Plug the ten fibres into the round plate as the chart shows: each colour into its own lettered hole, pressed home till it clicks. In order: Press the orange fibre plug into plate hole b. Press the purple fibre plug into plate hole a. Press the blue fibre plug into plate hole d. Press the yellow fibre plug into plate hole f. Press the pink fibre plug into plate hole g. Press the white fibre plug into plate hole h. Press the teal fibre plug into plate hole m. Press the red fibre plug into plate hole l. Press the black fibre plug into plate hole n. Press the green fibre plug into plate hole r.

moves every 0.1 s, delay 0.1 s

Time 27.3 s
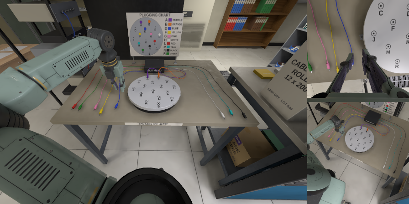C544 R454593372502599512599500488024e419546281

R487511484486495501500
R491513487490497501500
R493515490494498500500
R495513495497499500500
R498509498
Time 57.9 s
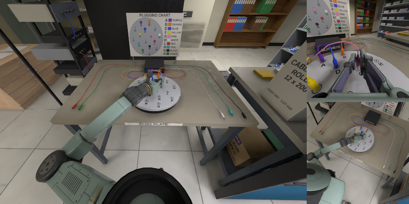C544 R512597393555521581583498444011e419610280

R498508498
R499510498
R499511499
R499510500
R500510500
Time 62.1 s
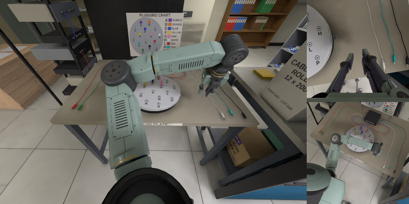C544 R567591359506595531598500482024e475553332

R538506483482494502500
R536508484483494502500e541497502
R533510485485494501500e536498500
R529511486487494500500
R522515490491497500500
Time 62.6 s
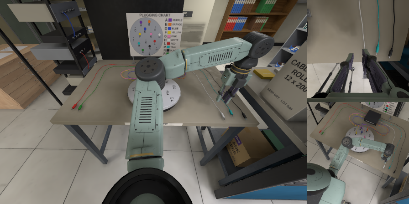C544 R587594350499600498600500494024e500553335

R515517494496499499500
R508513497499499499500
R503508498
hold
R500502500
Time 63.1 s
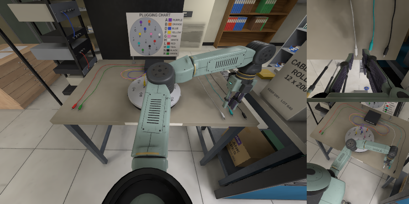C544 R594601346500599490600500497024e507557335

hold
hold
hold
R498508501
R497516503
R496518503
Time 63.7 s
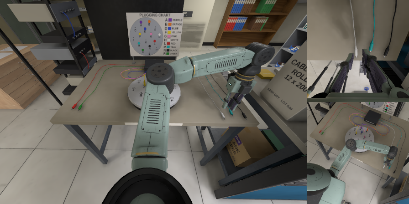C544 R594603346500599490600500497024e506558336

R496518502
R497517501
R499515501
R500511500
R500509500
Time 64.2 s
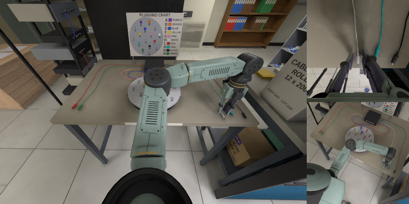C544 R592613347500599490600500498024e504563337

R500506500
R500503500
hold
hold
R500502500500500500476
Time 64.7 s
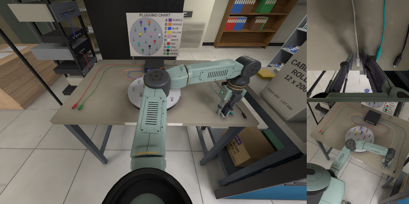C544 R592615347500599490600499497024e504564337

hold
hold
hold
hold
hold
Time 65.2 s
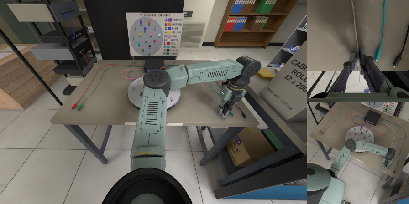C544 R592615347501600490600499497011e504564337

hold
hold
R497492502
R494481504501500501500
R489475508507503500500
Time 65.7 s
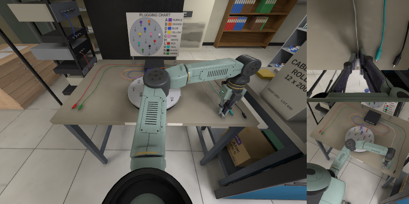C544 R591613348500600490600500498011e503563337

R484474512513505500500
R480477514516506499500
R478480516517507499500
R477483517517507499500e471489495
R476484518517507498500e467489493
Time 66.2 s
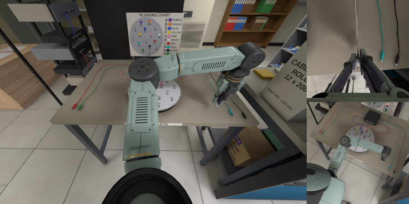C544 R581600355502599517599500487011e493553335

R476486518516507497500e465489491
R475486518517507497500e463493490
R475487518517507497500
R475488518517506496500
R474488519517506496500
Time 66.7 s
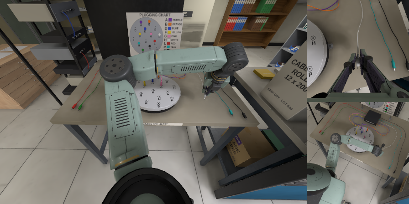C544 R568592365512588547596500474011e473548330

R475489518516507496500
R475489519516507495500
R474489519517507494500
R474490518517507494500
R474491518516506493500
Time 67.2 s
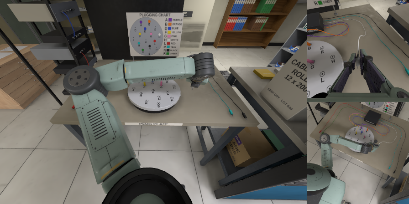C544 R554586376528567569592501462011e450552321

R474492518516506493500
R474494518516507493500
R473497519516507492500
R474501518515507492500
R478508516514506492500
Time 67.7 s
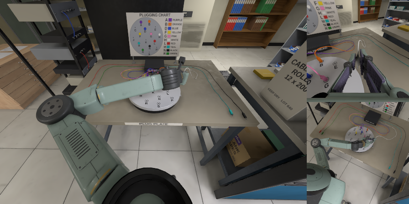C544 R540583386545539580587502451011e430569308

R482514512513505493500
R487518508509503495500e490541481
R493519505505502497500
R497515502
R499510501
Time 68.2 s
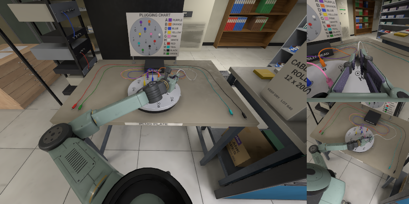C544 R532591391554521582583503445011e422592297

R500505500
hold
hold
hold
R500502500499500499500
R499503500499500498500
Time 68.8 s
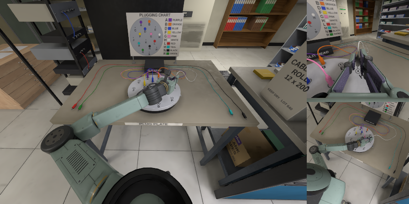C544 R532593391554521582583502445011e422595296

R499504500498500497500
R499504500
R500504500499500499500
R500504500
R500505500
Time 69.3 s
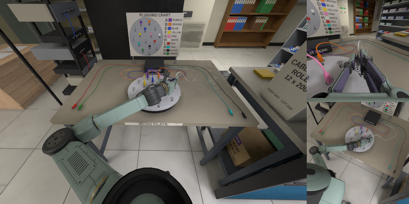C544 R532595391554521581583498445011e422597295

R500505500
R499505499
R498505498e499510495
R498508498e501514495
R499510498e502513496
